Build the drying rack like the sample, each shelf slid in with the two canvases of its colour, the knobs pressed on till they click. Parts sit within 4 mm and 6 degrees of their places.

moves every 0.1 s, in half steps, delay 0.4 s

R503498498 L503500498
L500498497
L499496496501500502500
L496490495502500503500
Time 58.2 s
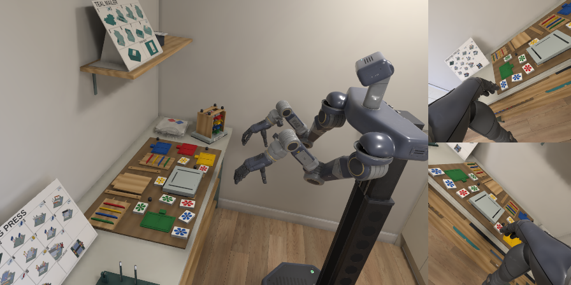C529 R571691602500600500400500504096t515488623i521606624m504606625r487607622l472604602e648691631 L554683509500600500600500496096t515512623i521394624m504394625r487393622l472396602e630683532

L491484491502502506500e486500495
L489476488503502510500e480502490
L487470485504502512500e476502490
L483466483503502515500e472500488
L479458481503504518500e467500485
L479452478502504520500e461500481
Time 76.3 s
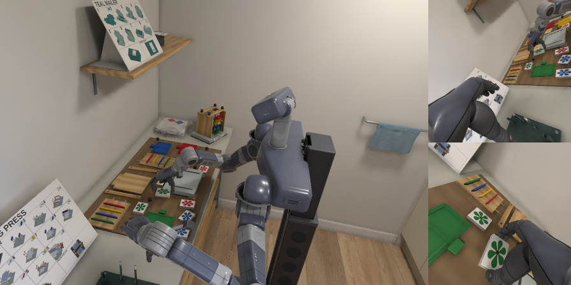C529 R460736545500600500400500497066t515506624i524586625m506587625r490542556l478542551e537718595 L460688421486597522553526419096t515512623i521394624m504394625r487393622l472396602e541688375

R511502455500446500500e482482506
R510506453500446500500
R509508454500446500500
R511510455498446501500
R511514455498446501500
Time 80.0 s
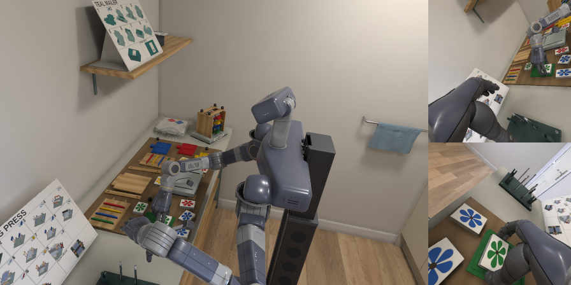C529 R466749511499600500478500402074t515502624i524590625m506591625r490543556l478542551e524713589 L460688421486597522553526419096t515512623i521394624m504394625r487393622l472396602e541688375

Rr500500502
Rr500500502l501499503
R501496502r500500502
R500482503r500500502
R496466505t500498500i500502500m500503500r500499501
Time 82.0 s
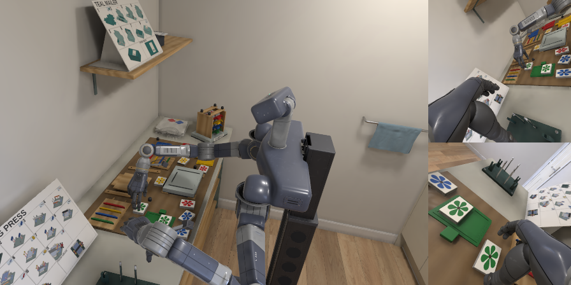C529 R435741532500600500483500402082t515498624i524595625m506595625r490540566l479539559e509698583 L460688421486597522553526419096t515512623i521394624m504394625r487393622l472396602e541688375

R503516500
R503528500
R503532500
R501528502t500504500i500495500m500496500
R501520502t500505500i500494500m500495500
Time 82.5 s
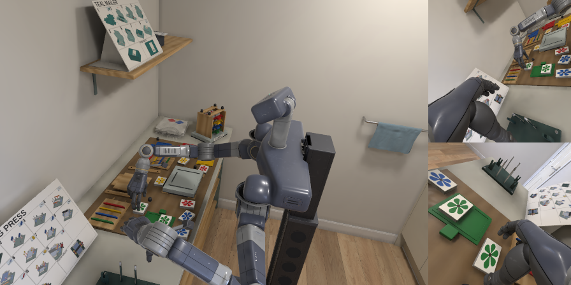C529 R435742532500600500482500402082t515498624i524595625m506595625r490540566l479539559e509698583 L460688421486597522553526419096t515512623i521394624m504394625r487393622l472396602e541688375

R503512500t500505500i500494500m500495500
Rt500505500i500494500m500495500
Rt500505500i500494500m500495500
Rt500505500i500499500m500495500
Rt500499500m500495500
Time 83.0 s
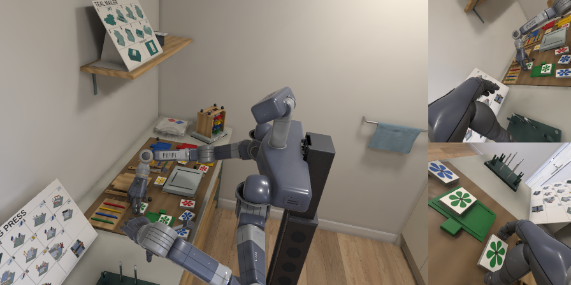C529 R435750532500600500483500402074t515502624i524590625m506591625r490540566l479539559e509701582 L460688421486597522553526419096t515512623i521394624m504394625r487393622l472396602e541688375

Rt500505500i499497500m500498499
R502498503t500511500i499494500m500497499r500501498l500501498
R502490503t501516500i499493500m500496499r500500497l501500497
R501480502i500493500m500494500r500500497l501500497
R503472500i500492500m500493500r500500497l501500497e495484506
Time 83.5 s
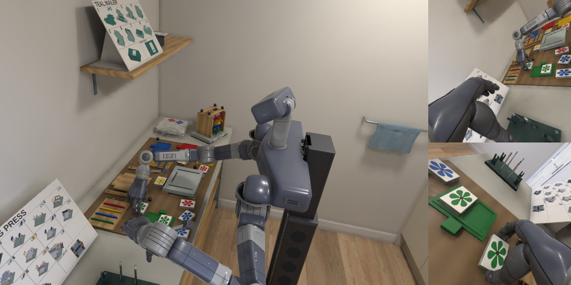C529 R435750532500600500483500402068t515504624i524587625m506586626r490540566l479539559e510701582 L460688421486597522553526419096t515512623i521394624m504394625r487393622l472396602e541688375

R503468500r500500497e495482506
R502478503m500493499r500500497l500500498e495488504
Rr500500497l500500498
R503498500499500498500
R503498500t500515499r500501497l500501498
